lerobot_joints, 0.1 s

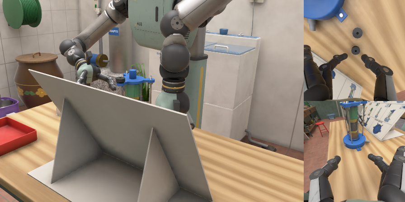R joints 35 38 -53 117 -43 -1 140, 433 93 95, 6 94 -35, 100 -6 0, 70, tips 0 -45 145, 23 101 130, 0 43 147, -23 102 129. L joints -36 123 9 107 -53 16 92, 448 476 52, 0 0 -100, -83 56 0, 34, tips 0 27 145, 23 -102 130, 0 -25 147, -23 -101 131. Torso joints 647. Camera 969 977 438, -62 -70 -35, -75 66 2
{"right_j1.pos": 35.2, "right_j2.pos": 37.6, "right_j3.pos": -53.4, "right_j4.pos": 116.7, "right_j5.pos": -42.6, "right_j6.pos": -0.7, "right_j7.pos": 139.8, "right_grip.pos": 56, "right_thumb_x.pos": 0.0, "right_thumb_y.pos": -45.1, "right_thumb_z.pos": 145.1, "right_index_x.pos": 23.0, "right_index_y.pos": 101.4, "right_index_z.pos": 130.3, "right_middle_x.pos": 0.0, "right_middle_y.pos": 42.9, "right_middle_z.pos": 146.9, "right_ring_x.pos": -23.0, "right_ring_y.pos": 102.4, "right_ring_z.pos": 129.4, "left_j1.pos": -36.3, "left_j2.pos": 122.7, "left_j3.pos": 9.0, "left_j4.pos": 107.3, "left_j5.pos": -52.5, "left_j6.pos": 15.9, "left_j7.pos": 92.1, "left_grip.pos": 27, "left_thumb_x.pos": 0.0, "left_thumb_y.pos": 26.7, "left_thumb_z.pos": 144.7, "left_index_x.pos": 23.0, "left_index_y.pos": -101.5, "left_index_z.pos": 129.9, "left_middle_x.pos": 0.0, "left_middle_y.pos": -24.9, "left_middle_z.pos": 146.6, "left_ring_x.pos": -23.0, "left_ring_y.pos": -100.9, "left_ring_z.pos": 130.8, "t1.pos": 646.7}

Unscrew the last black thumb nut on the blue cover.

{"right_j1.pos": 35.2, "right_j2.pos": 37.6, "right_j3.pos": -53.4, "right_j4.pos": 116.7, "right_j5.pos": -42.7, "right_j6.pos": -0.7, "right_j7.pos": 139.9, "right_grip.pos": 56, "right_thumb_x.pos": 0.0, "right_thumb_y.pos": -45.4, "right_thumb_z.pos": 145.0, "right_index_x.pos": 23.0, "right_index_y.pos": 102.9, "right_index_z.pos": 128.8, "right_middle_x.pos": 0.0, "right_middle_y.pos": 43.2, "right_middle_z.pos": 146.9, "right_ring_x.pos": -23.0, "right_ring_y.pos": 102.5, "right_ring_z.pos": 129.6, "left_j1.pos": -31.8, "left_j2.pos": 125.6, "left_j3.pos": 8.7, "left_j4.pos": 106.7, "left_j5.pos": -54.8, "left_j6.pos": 20.9, "left_j7.pos": 84.5, "left_grip.pos": 27, "left_thumb_x.pos": 0.0, "left_thumb_y.pos": 26.5, "left_thumb_z.pos": 144.5, "left_index_x.pos": 23.0, "left_index_y.pos": -102.5, "left_index_z.pos": 130.1, "left_middle_x.pos": 0.0, "left_middle_y.pos": -24.5, "left_middle_z.pos": 146.5, "left_ring_x.pos": -23.0, "left_ring_y.pos": -102.3, "left_ring_z.pos": 129.4, "t1.pos": 646.7}
